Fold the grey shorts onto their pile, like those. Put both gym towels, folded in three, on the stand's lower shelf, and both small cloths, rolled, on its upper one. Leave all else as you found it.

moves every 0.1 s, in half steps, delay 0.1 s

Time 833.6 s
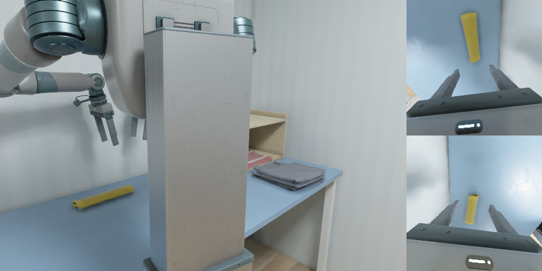C512 R422578580488598488571500429091e514502576 L396578554515598515429500571091e341507471

R453572450 L455572454
R456574452 L460576458
R458578453 L464578458
R460580458 L466580463
R464582458 L469582465
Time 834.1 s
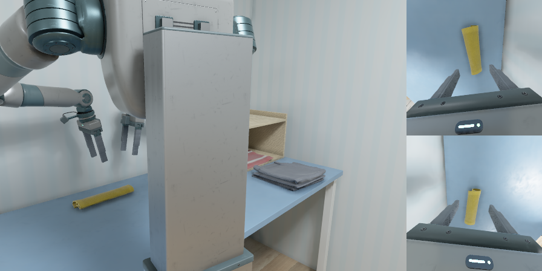C512 R412594570488599488571500429091e504511571 L387594545516598515429501571091e336514461

R466584460 L471584466
R467584461 L474586469
R469586462 L474586469e505534478
R469580465e450542463 L477580471502500501500
R479558475 L483556479
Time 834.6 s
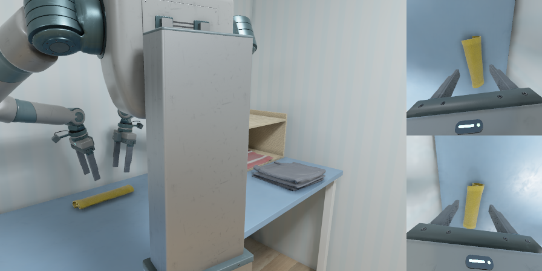C512 R404612562488598488571500429091e494521565 L380612538516598514430501571091e336522454

hold
L499510494
hold
R502498497
hold
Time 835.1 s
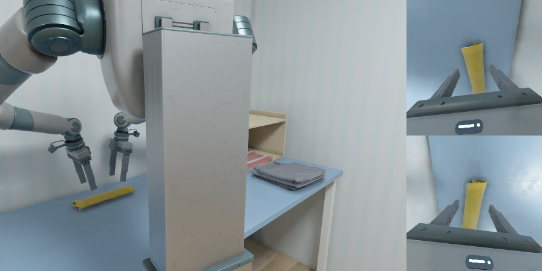C512 R401619559488599488571500429091e490525561 L378620536515598515430500571091e336525452

hold
hold
L504496501
hold
hold
hold
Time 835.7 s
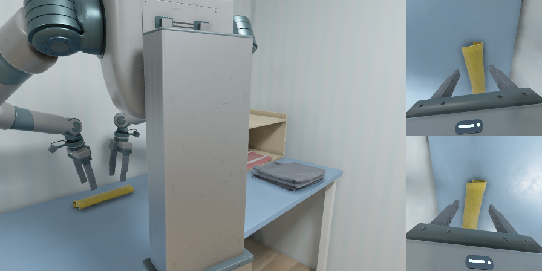C512 R401619559488598488571500429091e490525561 L378619536515598515429500571091e337525452

hold
R503510500 L503510500
R503524500 L503524500
R503534500 L503536500
R503538500 L503538500
R503538500 L503538500
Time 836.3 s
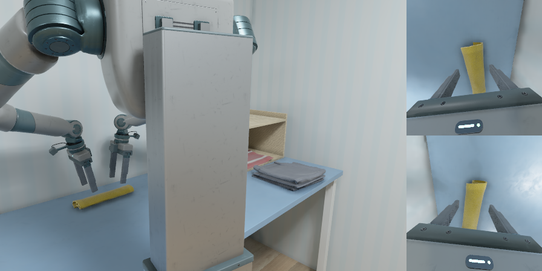C512 R401623559488598488571500429091e489527560 L378623536515598515430500571091e338526452

R504538501500500500497 L503538500
R504538501 L503538500
R504538501 L503538500
R503538500 L503538500
R502538501 L502538501
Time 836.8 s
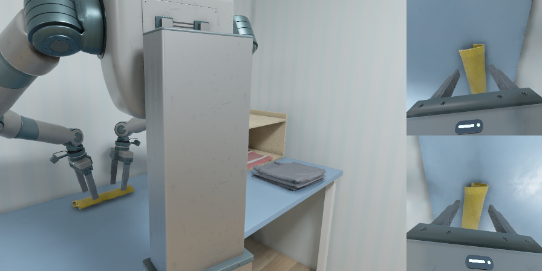C512 R401631559488598488571500429088e488531557 L379631536515598515430500571091e341531453

R502538501 L503538500
R503536500 L503536500
R501524498 L503524500
hold
L501502498
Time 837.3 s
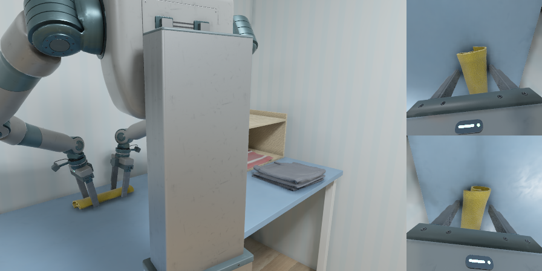C512 R401639560488598487571500429088e485535553 L379639537515598515430500571091e345535454

hold
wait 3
R504498498
hold
R506498499
hold
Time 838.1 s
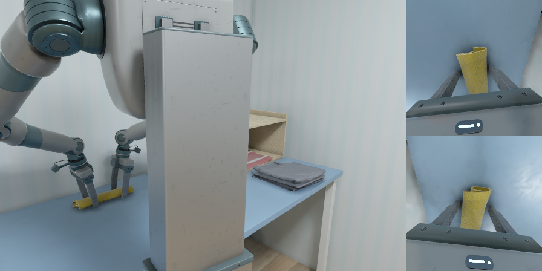C512 R401640560488598488571500429088e485535553 L379639537515598515429500571091e345535454

hold
hold
R501498498500500500494 L503498500500500500494
hold
hold
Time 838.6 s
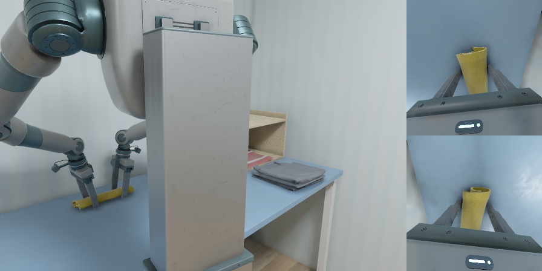C512 R402640560488598488571500429082e485535553 L379639537515598515429500571085e345535454

hold
R504496498500500500494 L501498498500500500494
hold
R503498500500500500495 L501498498500500500494
R501498498
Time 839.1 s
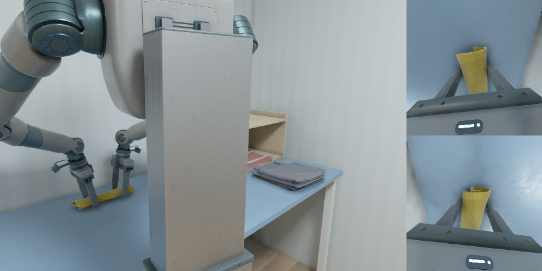C512 R402639560488598488571500429071e485535553 L379639537515598515430500571073e345535454

R501498498 L501498498499500502497
hold
hold
hold
R501498498500500500494 L501496498500500500496
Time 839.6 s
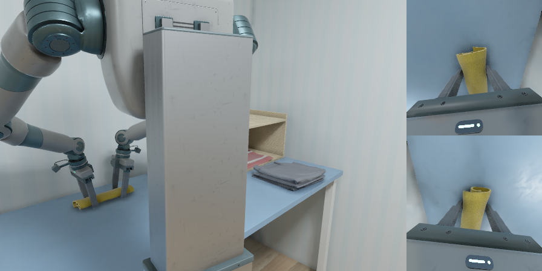C512 R402640560488598488571500429071e485535553 L379640537515598514429500571070e345535454

hold
hold
hold
R504496498500500500494 L504498498502500501494
hold
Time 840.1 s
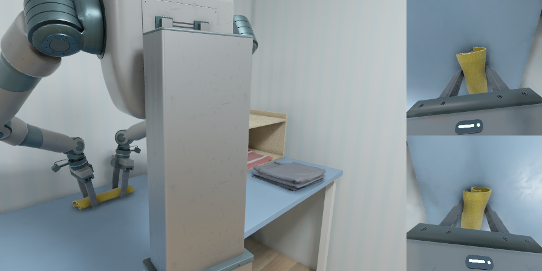C512 R401640560488598488571500429059e485535552 L379639537515598514430500571060e345535454

hold
L501498498
R501498498
R501498498502500501495 L501498498500500500494
hold
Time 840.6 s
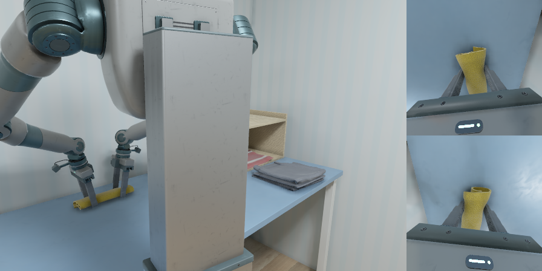C512 R402639560488598488571500429054e485535553 L379639537515598515430500571054e345535454

hold
hold
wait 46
R503498500500500500494 L501498498500500500494
hold
hold
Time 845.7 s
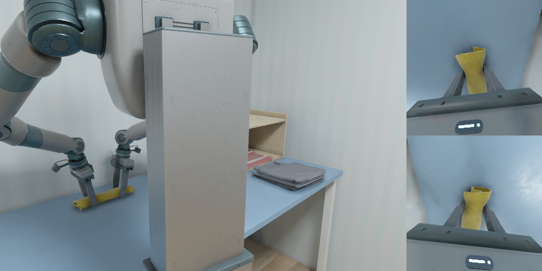C512 R402639560488599488571500429053e486535553 L379639537515598515430500571050e345535454

hold
R502498497500500500494 L503498500500500500494
hold
hold
hold
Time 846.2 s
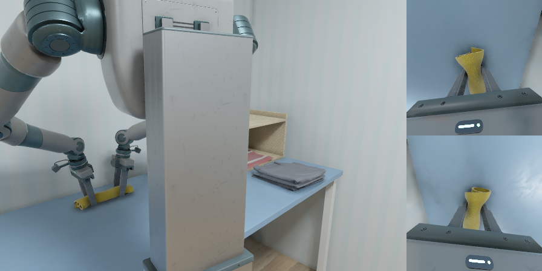C512 R402640560488599488571500429042e485535553 L379639537515598515430500571042e345535454

R501498498500500500494 L501498498500500500494
hold
hold
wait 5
R503498500500500500497 L501498498500500500497
hold
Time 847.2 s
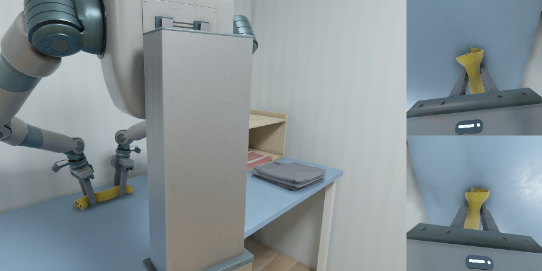C512 R402640560488599488571500429036e485535553 L379640537515598515430500571036e345535454

hold
hold
R502496497500500500497 L501498498500500500497
R502496497500500500496 L501498498500500500496
hold
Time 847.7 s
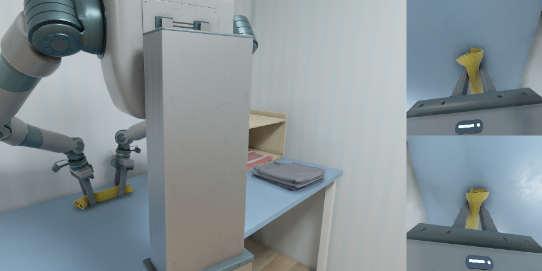C512 R402639560488598488571500429030e485535553 L379639537515598515430500571030e345535454

R503498500
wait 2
R501498498500502500503
L502498497500500500503
hold
R503498500500500500497
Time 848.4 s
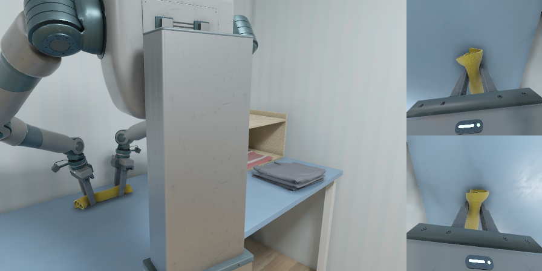C512 R402640560488599488570500429033e485535552 L379639537515598515430500571033e345535454

L503498500502500501497
R504498498500500500509
hold
hold
R501498498
hold
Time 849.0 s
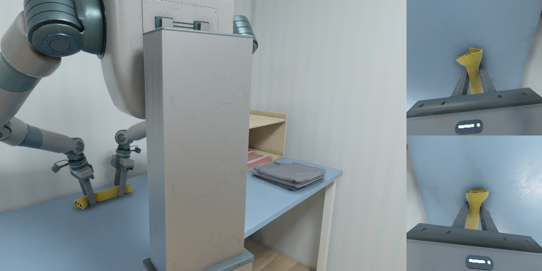C512 R402640560488599488570500429032e485535553 L379639537515598515430500571031e345535454

hold
R501488498 L501488498
R503478500 L501480498
R503472500 L501472498
R503470500 L501470498
R501470498e500482513 L503470500
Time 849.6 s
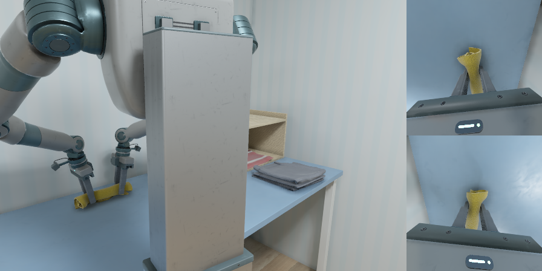C512 R402637560488599488570500429032e486534554 L379637537515598515430500571030e344534453

R501470498 L501470498
R501470498 L501470498
R504470498 L501470498
R502470497 L503470500e493482509
R503470500 L504470498
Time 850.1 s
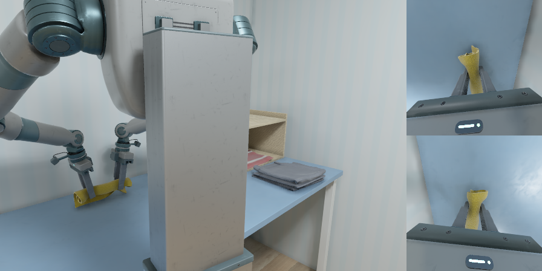C512 R402631560488599488570500429032e488531557 L379631537515598515429500571030e341532453

R502470497 L501470498
R501472498 L501472498
R502478497 L501480498
hold
hold
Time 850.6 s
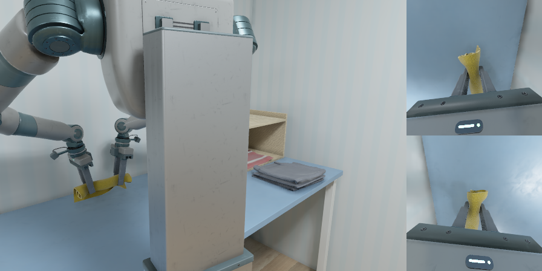C512 R402626560488599488570500429032e489528559 L379626537515598515429500571030e339528453

L503496500
hold
hold
hold
hold
